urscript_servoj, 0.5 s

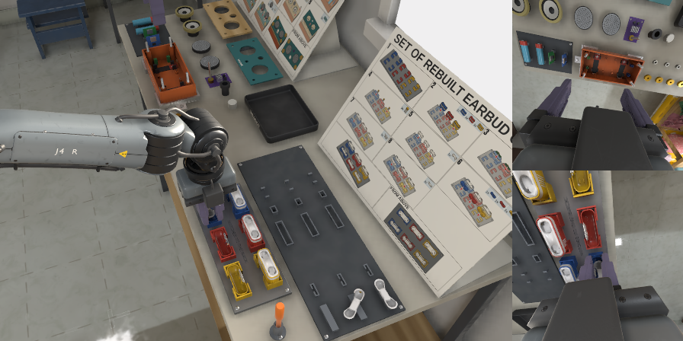R joints -33 6 -3 103 -8 -69 103, 204 -245 803, 0 -1 -100, -100 -2 0, 18. L joints -33 -1 2 126 11 -93 -13, 240 271 945, 0 0 -100, 0 -100 0, 94. Torso joints 626. Base. Camera 87 -785 1552, 24 61 -75, 93 -36 0
servoj([-0.5841, 0.1115, -0.0609, 1.7948, -0.1397, -1.1965, 1.7896]) # right
rq_move(207) # right
servoj([-0.5823, -0.0111, 0.0328, 2.1995, 0.1892, -1.6179, -0.2227]) # left
rq_move(0) # left
set_torso([0.626])
set_base([0.000, 0.000, 0.0000])

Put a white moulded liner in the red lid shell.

servoj([-0.5882, 0.0097, 0.2015, 1.8324, -0.3383, -1.2300, 1.7045]) # right
rq_move(217) # right
